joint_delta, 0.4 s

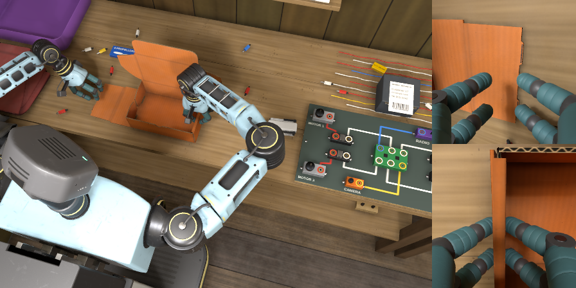R joints 93 34 -101 94 -89 80 150, 491 -121 53, 0 0 -100, 0 100 0, 3, tips 18 -13 130, 19 6 131, -19 6 130, -19 -13 131. L joints 70 64 -76 94 -80 76 117, 490 262 48, 0 -37 -93, 0 93 -37, 23, tips 18 20 131, 19 -19 131, -19 -19 131, -19 20 131. Torso joints 614. Base. Camera -65 -378 1181, 38 14 -91, 26 -96 -4

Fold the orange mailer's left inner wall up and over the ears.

R500499500499500500500497t500524487i500466473m500468475r500537476 L492493496495495490498501t500500500i500499500m500499500r500501500 B500500500
